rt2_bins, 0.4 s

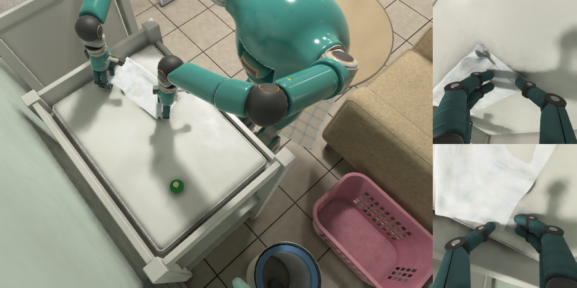R 548 -317 920, 5 -3 -100, 79 61 2, 32, tips 0 -25 145, 12 23 146, -12 25 146. L 473 -98 923, 14 -20 -97, 55 83 -10, 36, tips 0 27 145, 12 -26 146, -12 -26 147. Camera 686 422 1837, -26 -30 -92, -76 65 0

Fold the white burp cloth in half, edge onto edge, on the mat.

0 130 130 128 128 128 128 232 128 137 125 128 122 126 128 122 126 127 129 127 127 127 115 182 128 128 128 128 128 128 128 128 128
